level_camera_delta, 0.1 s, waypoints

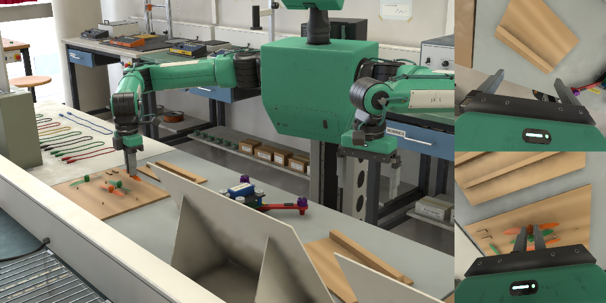R -317 625 1630, 0 100 0, 55 0 -84, 15. L 293 509 1172, 0 100 0, -79 0 61, 110. Base. Camera 680, -1 33 94, 100 4 0

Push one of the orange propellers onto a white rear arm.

R542445449500474500485 L501501499501502500500 B500500500
